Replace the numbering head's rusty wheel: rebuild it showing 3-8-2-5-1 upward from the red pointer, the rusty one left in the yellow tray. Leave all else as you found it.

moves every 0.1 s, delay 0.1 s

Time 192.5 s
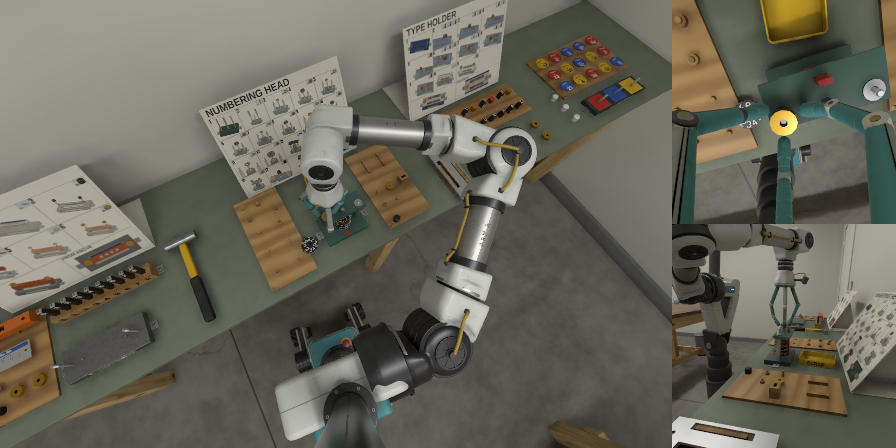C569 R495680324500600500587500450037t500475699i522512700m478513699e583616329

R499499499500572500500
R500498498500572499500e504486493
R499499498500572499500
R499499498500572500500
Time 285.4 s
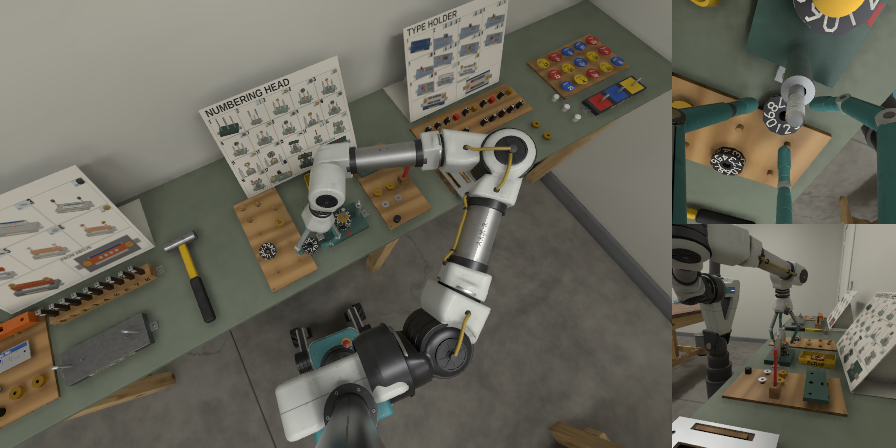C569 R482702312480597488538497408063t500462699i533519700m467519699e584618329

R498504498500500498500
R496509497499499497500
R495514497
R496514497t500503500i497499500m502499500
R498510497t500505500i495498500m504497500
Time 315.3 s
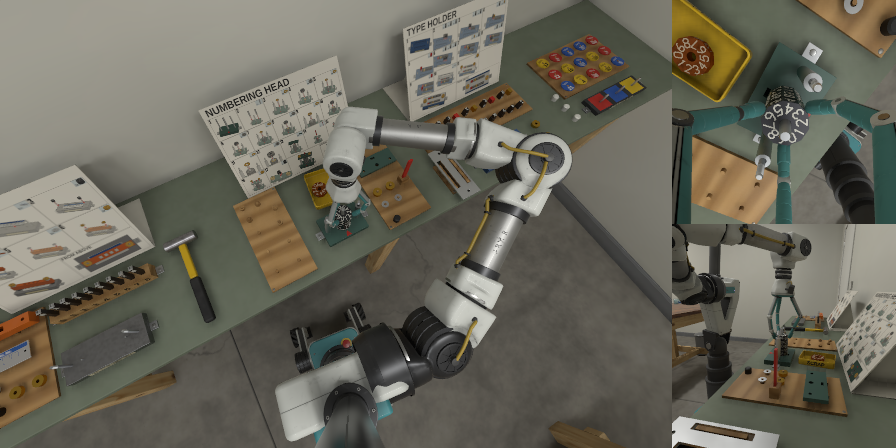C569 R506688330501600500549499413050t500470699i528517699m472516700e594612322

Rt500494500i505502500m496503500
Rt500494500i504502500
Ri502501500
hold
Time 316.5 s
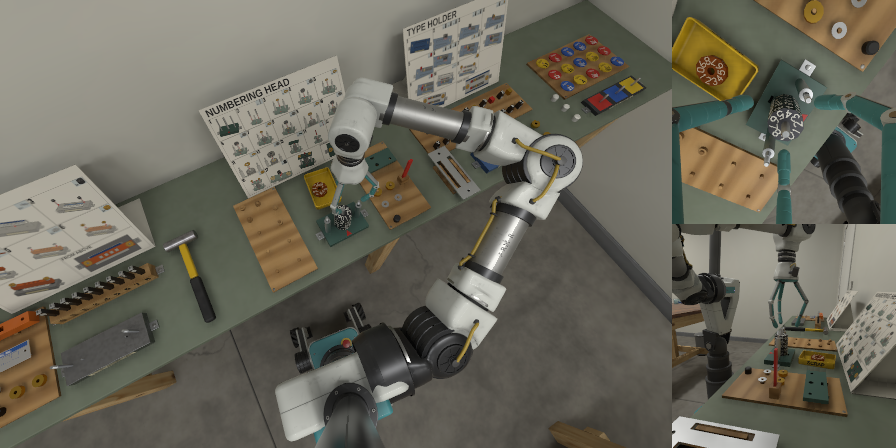C569 R510675338500600500549500413080t500453699i540523699m460523700e596610320

R536499561501500500500m495503500
R535499561501500500500
R535500560
R535503560t500500501
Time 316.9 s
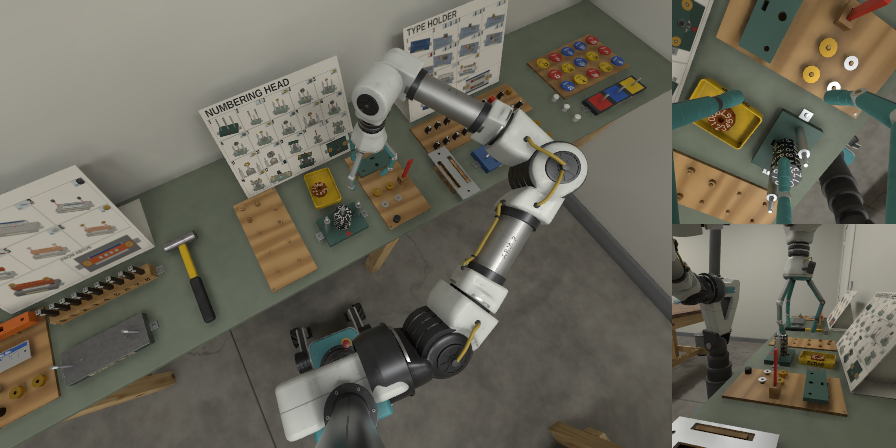C569 R523675361500600499549500413096t500445699i547527699m453527700e600615319

R533513556
R529527549e499513506
R522541537
R514551523
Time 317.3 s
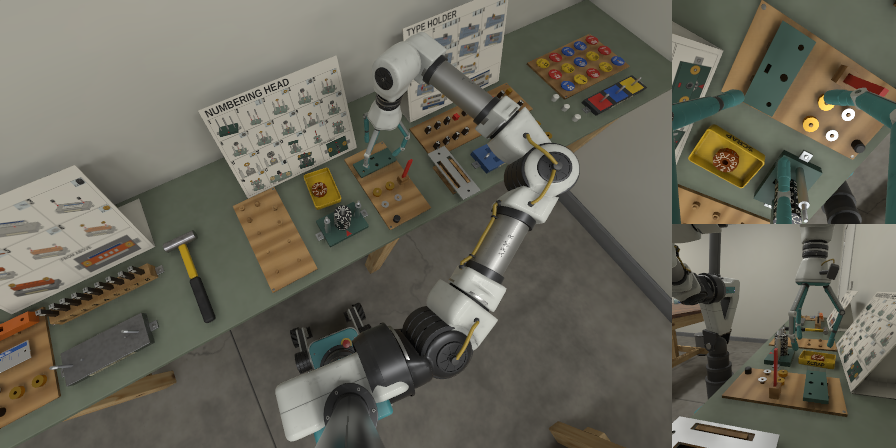C569 R532680377500600499549499413096t500445700i547527699m453527700e600618320

R507552511
R502546503
R500532500
R499517498
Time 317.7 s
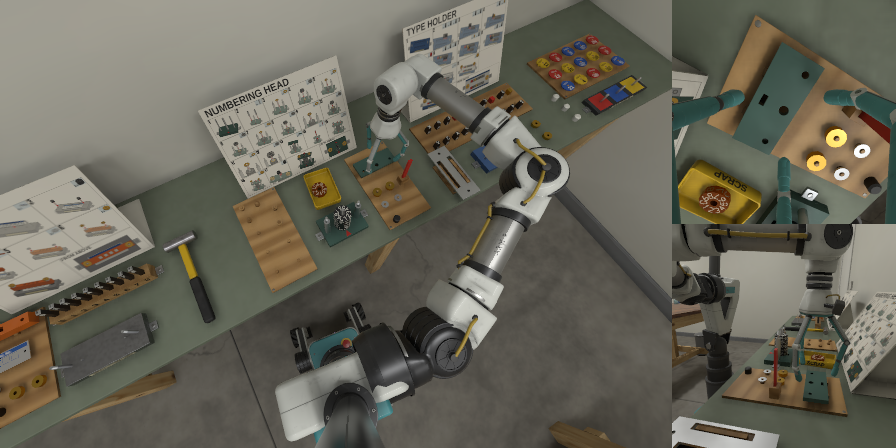C569 R535698382500600500549500413096t500445700i547527699m453527700e601625322

hold
hold
hold
hold
R499503499
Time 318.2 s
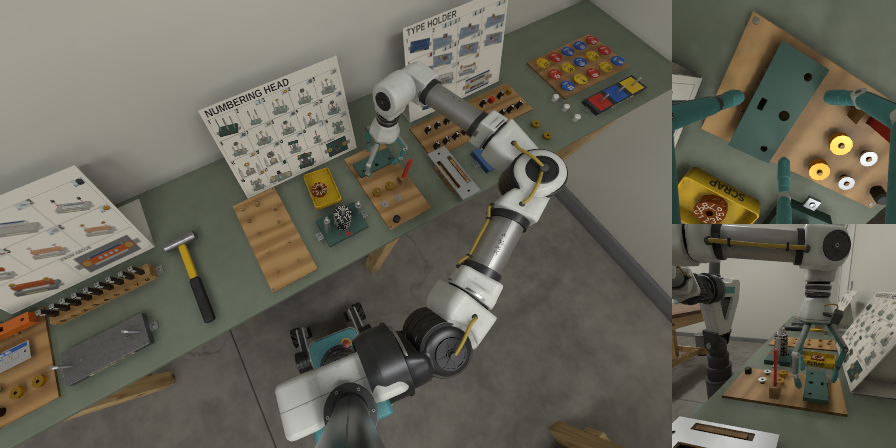C569 R535700382500600500549500413096t500445700i547527699m453527700e601626322

R499508499
R500512499
R500512499
R500508499
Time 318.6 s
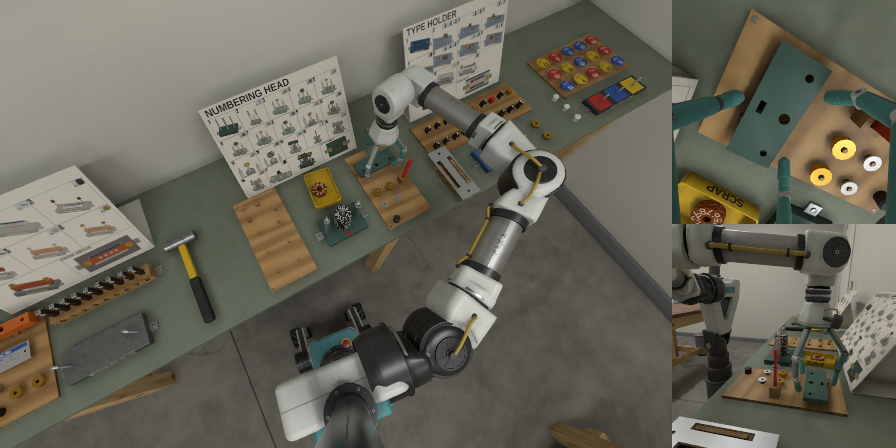C569 R535704382500600500549500413096t500445700i547527699m453527700e602627322

R499504499
hold
Rt500502500i497498501m502499500
Rt500504500i496497501m504498500
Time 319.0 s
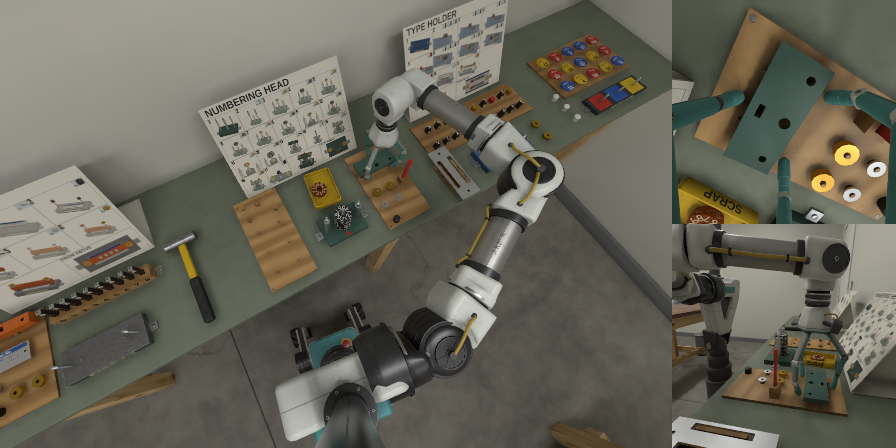C569 R535705382500600500549500413095t500446700i546527699m453527700e602628322

Rt500504500i496497500
Rt500505500i496498500m504497500
Rt500505500i496498500m504497500
Rt500505500i496498500m504497500
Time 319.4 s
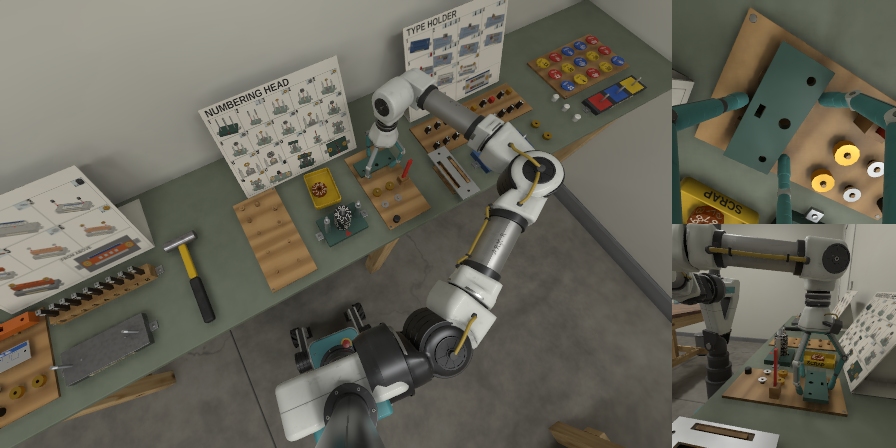C569 R535705382500600500549500413082t500452700i541524700m458524700e602628322

Rt500505500i496497500m505498500
Rt500500499i496497500m505498500
Ri500499500m504497500
Rm504497500
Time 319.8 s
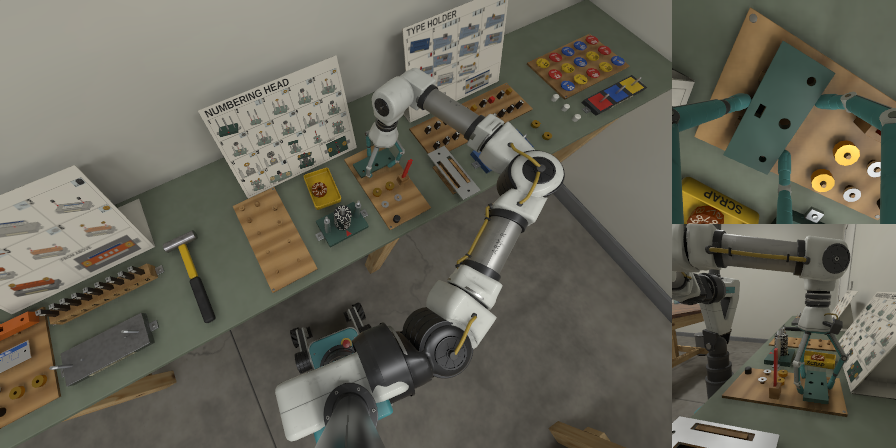C569 R535705382500600500549500413076t500453699i538522700m463522700e601628322

Rm504497500
Rm504497500
Rt500500501m504497500
Rt500502500i497499499m502498499
Rt500508499i491495498m507495498
Rt500513498i486492497m511492497
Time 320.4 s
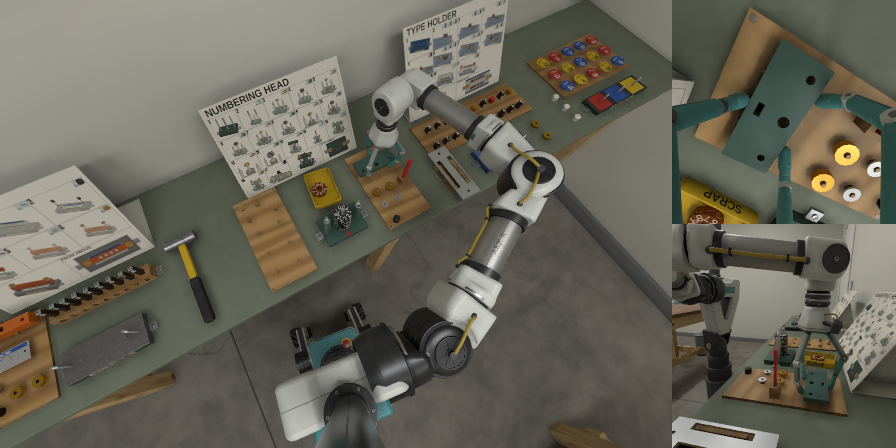C569 R535705382500600500549500413073t500452699i537521699m467520700e602628322

Rt500513498m511491497
Ri494492499m508491498
R499496498t500511499i498492500m505490499
R499489498i499491500m504489499
